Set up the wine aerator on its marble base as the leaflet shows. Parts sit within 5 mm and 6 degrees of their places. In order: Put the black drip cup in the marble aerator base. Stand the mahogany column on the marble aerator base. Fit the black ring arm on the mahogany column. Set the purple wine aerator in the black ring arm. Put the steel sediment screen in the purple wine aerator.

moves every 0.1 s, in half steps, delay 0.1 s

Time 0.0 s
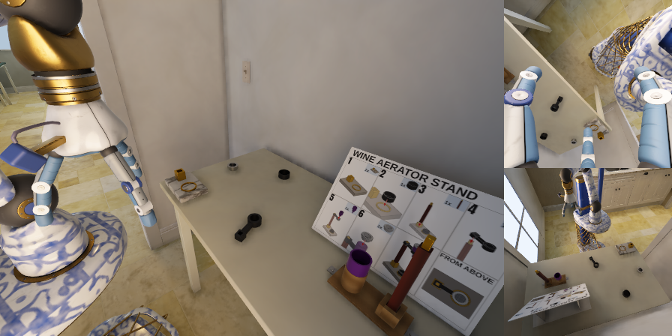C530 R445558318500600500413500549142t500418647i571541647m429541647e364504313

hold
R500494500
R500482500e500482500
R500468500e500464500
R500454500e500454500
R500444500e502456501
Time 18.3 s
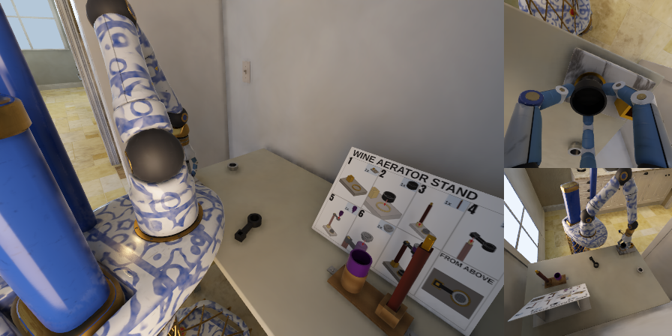C530 R432627442500600500450500586047t500469646i528516646m473516646e419495402

hold
hold
hold
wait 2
R501508507498500499500e490512508
R503518512e489520519
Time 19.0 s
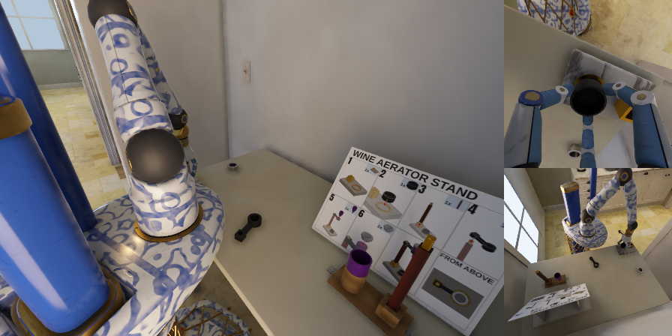C530 R432628442500600500450500586047t500469646i528516646m472516646e419495402

R502526510e494522523
R502526505
R501524503
R500518500
R500510500
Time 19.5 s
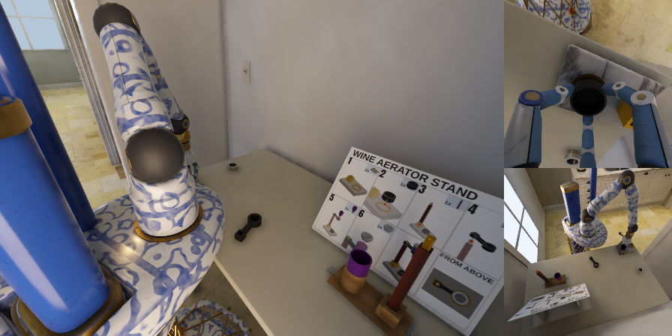C530 R432634444500600499450501586047t500469646i528516646m472516646e418500407

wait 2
R500500500t500508498i490494497m510494497
Rt500501500i500500501m501500500
Rt500499500i501500500m499500500
Rt500499500i501501500m499501500
Rt500498500i501501500m499501500
Rt500498500i502501500m498501500
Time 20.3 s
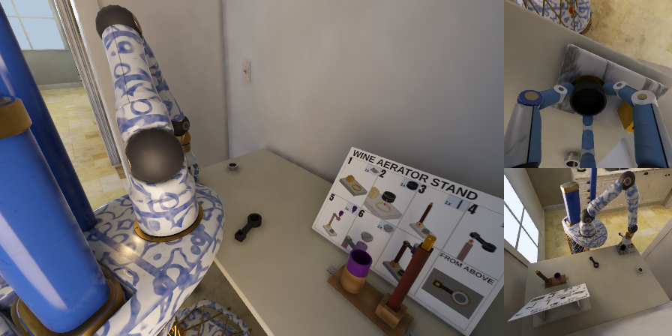C530 R432635444500600499450501586051t500467646i529517646m470517646e418501408

Rt500491500i507504500m493504500
Rm493504500
hold
Ri503501500
R500492500
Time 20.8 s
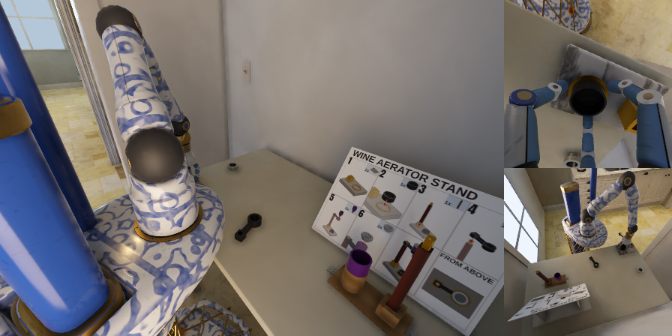C530 R432635444500600499450501586068t500458646i536521646m464521646e418501408

R500478500
R503460497
R512446492498506499500
R526438487500512500500
R548436476500518500500
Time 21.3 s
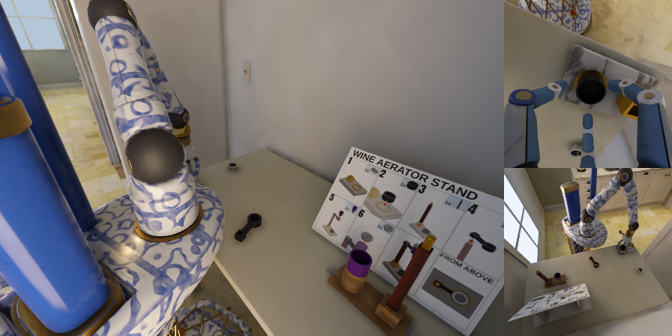C530 R434626443500600499452501588069t500458646i537521646m463521646e419496403

R569438464500520500500
R583444454498522499500e539460454
R587450450498522499500e539464454
R589454446498522499500e542468456
R589458444498524499500
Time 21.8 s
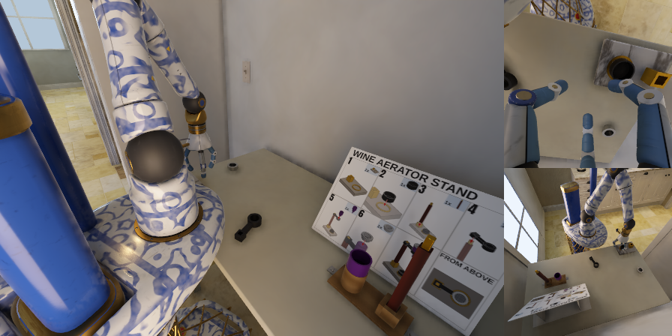C530 R453611433499600499469500595069t500458646i537521646m463521646e428484390

R589460444498524499500
R588462441499524497500
R588464441499522497500
R589466440499522497500
R587468439498524499500e536488455
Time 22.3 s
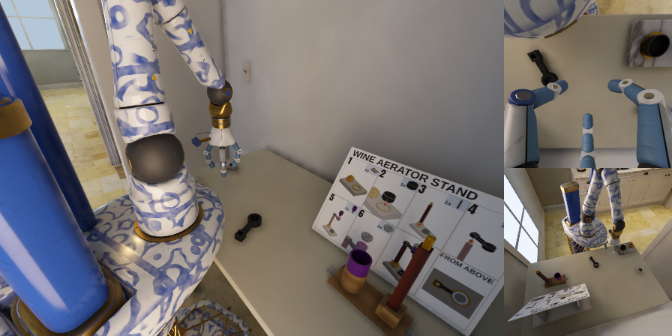C530 R477600418499600500489500599069t500458646i537521646m463521646e442477377

R587468439498524499500e533490456
R588468437499522497500e536492455
R586470436499522497500e536494455
R585470434496522498500e531496461
R587470434497524497500e518500480
